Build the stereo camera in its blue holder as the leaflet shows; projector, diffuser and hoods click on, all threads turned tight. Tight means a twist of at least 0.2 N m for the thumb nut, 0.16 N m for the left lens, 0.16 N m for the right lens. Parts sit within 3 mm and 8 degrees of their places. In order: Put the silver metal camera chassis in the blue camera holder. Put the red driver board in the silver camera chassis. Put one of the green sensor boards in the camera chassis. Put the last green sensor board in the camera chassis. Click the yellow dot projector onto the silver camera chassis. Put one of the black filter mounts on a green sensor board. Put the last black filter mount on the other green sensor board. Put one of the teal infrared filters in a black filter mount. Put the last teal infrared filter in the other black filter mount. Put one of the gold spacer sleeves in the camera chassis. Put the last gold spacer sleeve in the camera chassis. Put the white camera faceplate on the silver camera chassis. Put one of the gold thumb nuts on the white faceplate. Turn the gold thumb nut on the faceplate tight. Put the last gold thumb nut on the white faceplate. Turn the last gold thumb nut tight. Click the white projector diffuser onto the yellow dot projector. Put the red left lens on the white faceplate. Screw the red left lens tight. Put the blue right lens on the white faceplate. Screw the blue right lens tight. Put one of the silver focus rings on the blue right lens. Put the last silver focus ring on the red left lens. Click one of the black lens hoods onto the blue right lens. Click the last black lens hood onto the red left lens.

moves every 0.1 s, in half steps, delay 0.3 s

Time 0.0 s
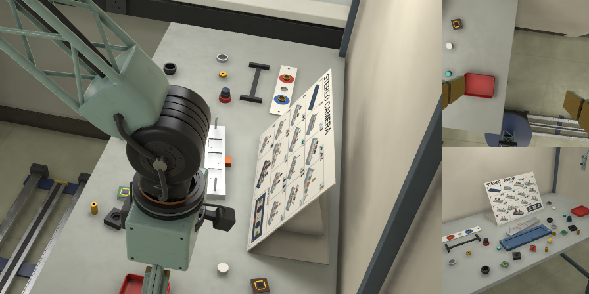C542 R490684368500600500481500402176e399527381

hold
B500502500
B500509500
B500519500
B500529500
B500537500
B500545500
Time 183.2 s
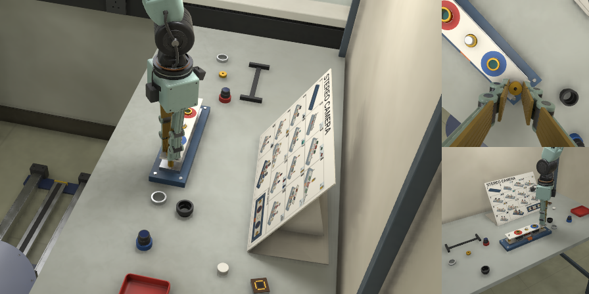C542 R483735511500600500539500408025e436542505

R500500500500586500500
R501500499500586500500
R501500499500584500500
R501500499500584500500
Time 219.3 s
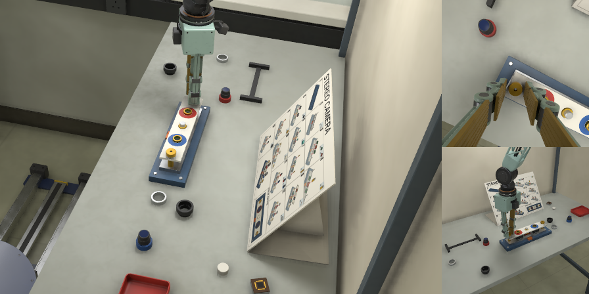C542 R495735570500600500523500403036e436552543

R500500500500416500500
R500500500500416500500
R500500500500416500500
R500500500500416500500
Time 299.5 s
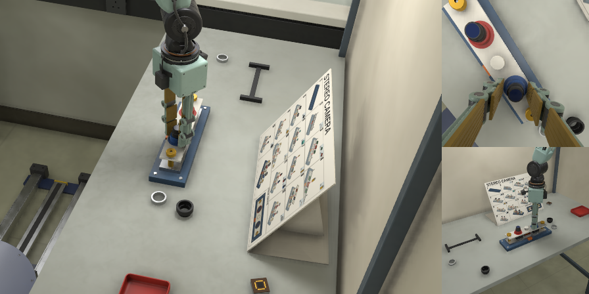C542 R487735526500600500568500427047e437544515

R500500500500416500500
R501500499500416500500
R500500500500416500500
R500500500500416500500
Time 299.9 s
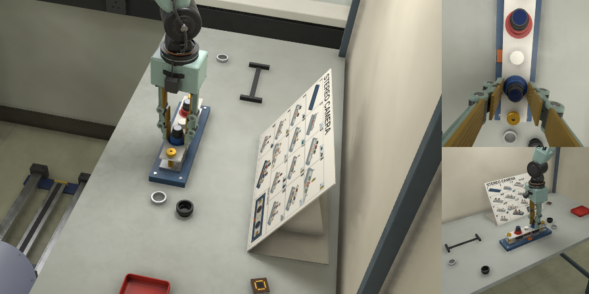C542 R487735526500600500598500480047e437544516

R500500500500416500500
R500500500500416500500
R500500500500416500500
R500500500500416500500
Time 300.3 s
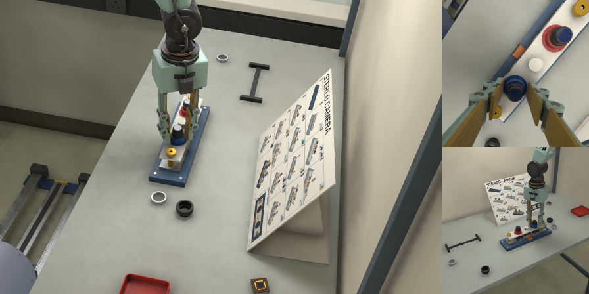C542 R487735526500600500591500541047e437544515

R500500500500416500500
R500500500500416500500
R500500500500426500460
R500500500500456500460
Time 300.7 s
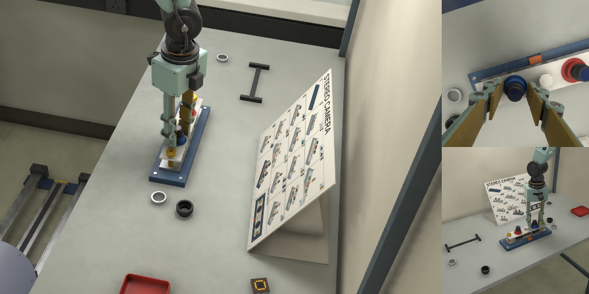C542 R487735526500600500551500586047e437544515

R500500500500486500460
R500500500500500500460
R500500500500502500490
R500500500500500500490
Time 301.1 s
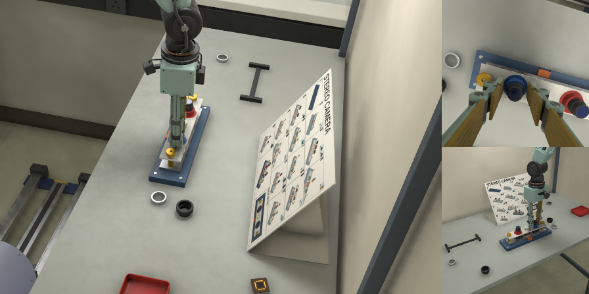C542 R487735526500600500504500600044e437544515

R500500500500500500490
hold
hold
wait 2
R500500500500534500500
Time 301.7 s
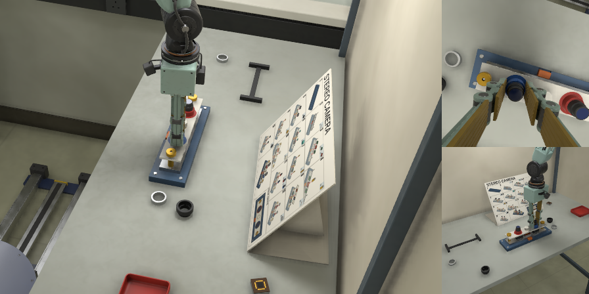C542 R487735526500600500503500600036e437544515

R500500500500570500500
R500500500500586500500
R500498500500584500500
R500498500500584500500
R500498500500584500500
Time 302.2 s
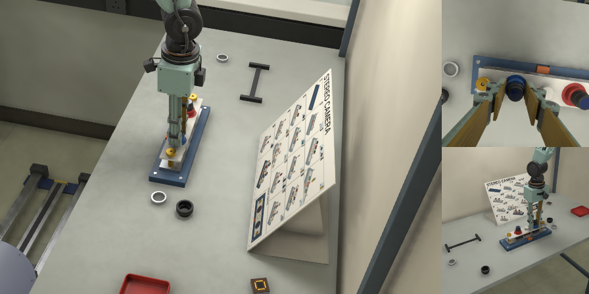C542 R487735526500600500527500596036e437544515

R501498501500584500500
R501498501500584500500
R501498501500584500500
R500498500500584500500
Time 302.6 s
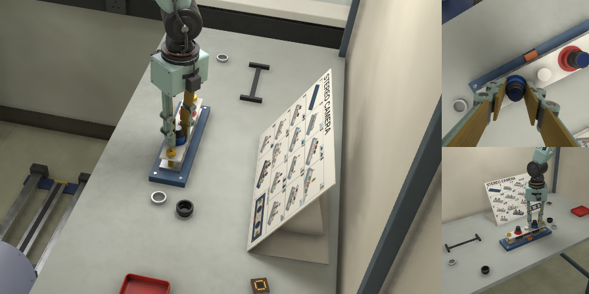C542 R487735526500600500578500563036e437544515

R501498501500584500500
R501498501500584500500
R501498501500584500500
R500498500500584500500
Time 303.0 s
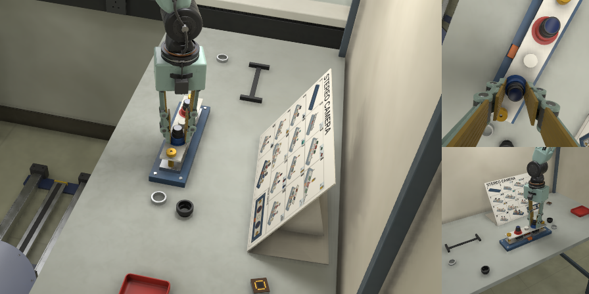C542 R487735526500600500600500507036e437544515

R500498500500584500500
R500498500500582500500
R501498501500584500500
R501498501501584499500
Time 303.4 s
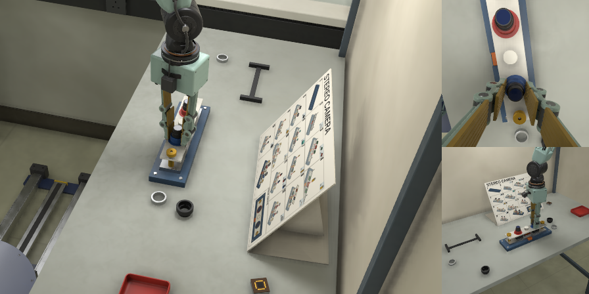C542 R487735526500600500585500448036e437544516

R501498501501584499500
R500498500500584500500
R500498500500584500500
R500498500500584500500
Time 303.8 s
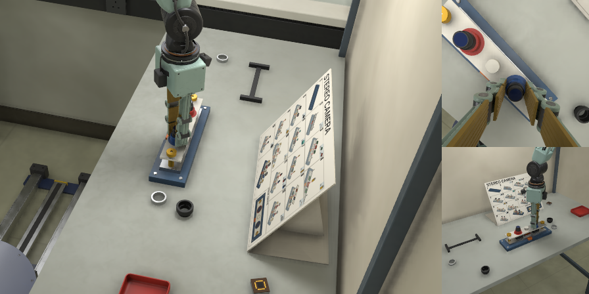C542 R487735526500600500540500408036e437544515

R500498500500584500500
R500498500500584500500
R500498500500584500500
R500498500500584500500
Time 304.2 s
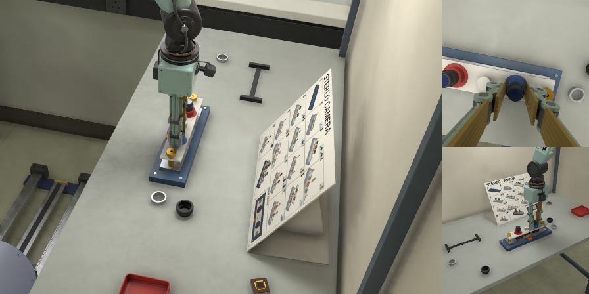C542 R487735526500600500479500402036e437544516

R500498500500584500500
R500498500500584500500
R500498500500584500500
R500498500500584500500
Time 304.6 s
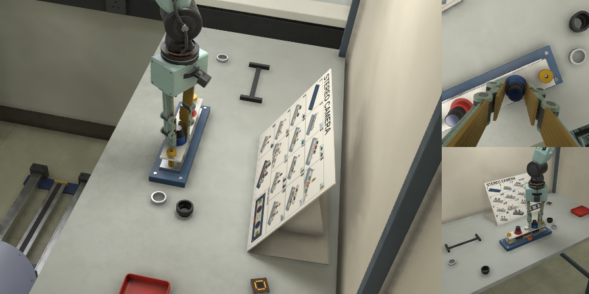C542 R487735526500600500433500426036e437544516

R500498500500584500500
R500498500500584500500
R500498500501584499500
R500498500501584499500
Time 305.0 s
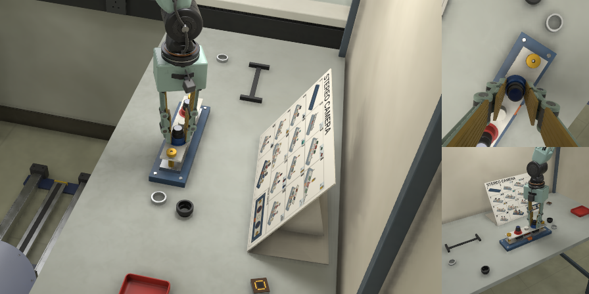C542 R487735526500600500402500479036e437544516

R500498500500584500500
R500498500499584501500
R500498500500584500500
R499498501500574500510
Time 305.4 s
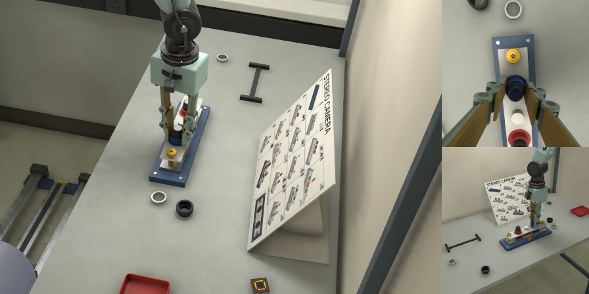C542 R487735526500600501411500546036e437544515

R499498501500544500500
hold
R500498500
hold
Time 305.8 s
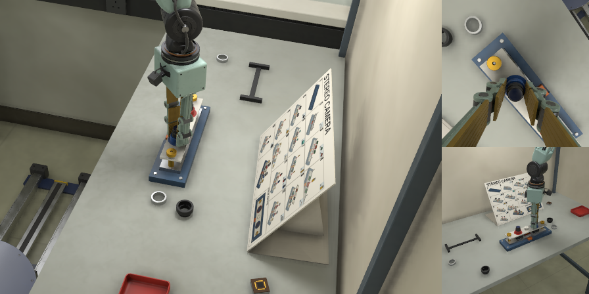C542 R487735526500600500447500585036e437544516

hold
R500500500500466500500
R500500500500432500500
R500500500500416500500
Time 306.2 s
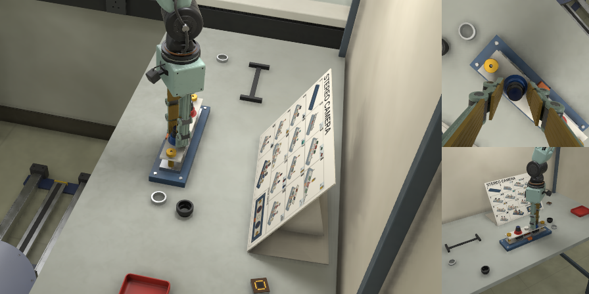C542 R487735526500600500457500590047e437544516

R500500500500416500500
R500500500500416500500
R500500500500416500500
R500500500500414500500
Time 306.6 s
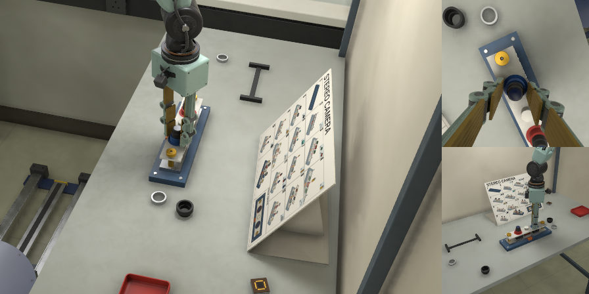C542 R487735526500600500426500568047e437544516

R500500500500416500500
R499500499500416500500
R499500499500416500500
R500500500500416500500
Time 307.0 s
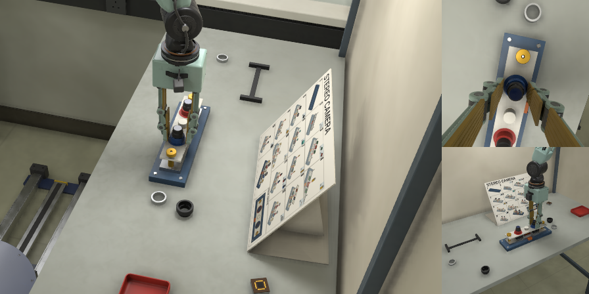C542 R487735526500600500400500504047e437544516

R500500500500416500500
R500500500500416500500
R500500500500416500500
R500500500500418500500
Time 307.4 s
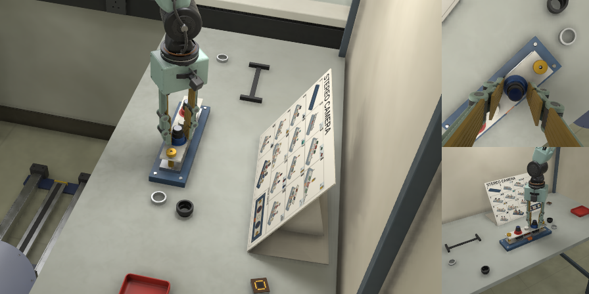C542 R487735526500600500412500453047e437544516

R500500500500418500500
R500500500500416500500
R500500500499416501500
R500500500499416501500
